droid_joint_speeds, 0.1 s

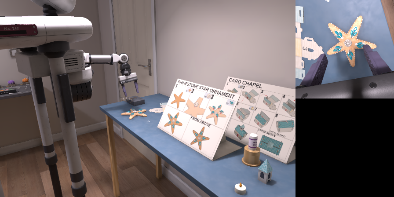R joints -83 105 92 104 65 77 93, 682 201 152, 7 -23 -97, -93 35 -15, 69. Torso joints 624. Base. Camera -177 -952 555, 62 72 -30, 75 -66 -4

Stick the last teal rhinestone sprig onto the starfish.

[0.08, -0.02, 0.00, -0.23, -0.19, 0.27, 0.13, 0.37, 0.000, 0.000, 0.000, 0.00]
